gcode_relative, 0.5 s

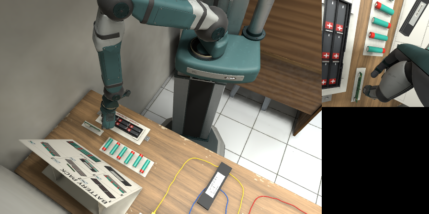R 286 -398 911, -31 -62 -72, 78 27 -56, 11, tips 15 29 124, 15 65 125, 6 44 74. Base. Camera 756 -7 1832, -54 -14 -83, -22 98 -2

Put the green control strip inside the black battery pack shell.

G91 G1 X1.4 Y-43.6 Z-29.4 A-3.1 B-18.3 C-21.8 S11.1
